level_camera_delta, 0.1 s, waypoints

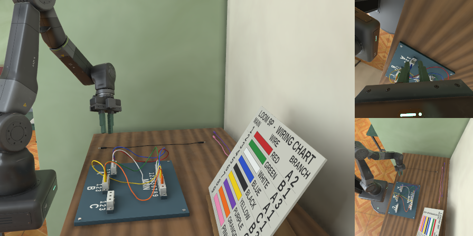R -266 352 1185, 8 90 -43, 73 24 64, 19. Base. Camera 479, 0 25 97, 100 1 0

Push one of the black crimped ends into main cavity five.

R485505554516477553500 B500500500
